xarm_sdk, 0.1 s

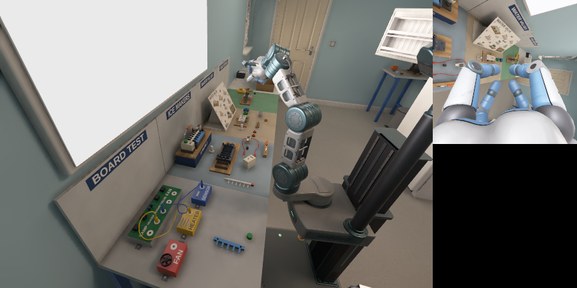R 401 -377 530, 27 -80 -54, -67 -56 49, 31, tips 0 -25 158, 25 0 157, 0 25 157, -26 0 157. Base. Camera 482 713 824, 8 -82 -57, -99 -11 2
arm.set_servo_cartesian([401.2, -377.3, 529.9, 137.7, -43.4, -18.3])
arm.set_gripper_position(167)
arm.move_thumb(0.0, -25.4, 157.9)
arm.move_index(25.0, 0.0, 157.4)
arm.move_middle(0.0, 25.1, 157.4)
arm.move_ring(-25.7, 0.0, 157.5)
base.move(0.0, 0.0, 0.0)

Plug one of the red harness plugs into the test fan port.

arm.set_servo_cartesian([397.3, -380.4, 471.9, 150.6, -36.3, -27.1])
arm.set_gripper_position(164)
arm.move_thumb(0.0, -24.8, 156.9)
arm.move_index(23.9, 0.0, 157.4)
arm.move_middle(0.0, 24.8, 157.6)
arm.move_ring(-25.1, 0.0, 157.8)
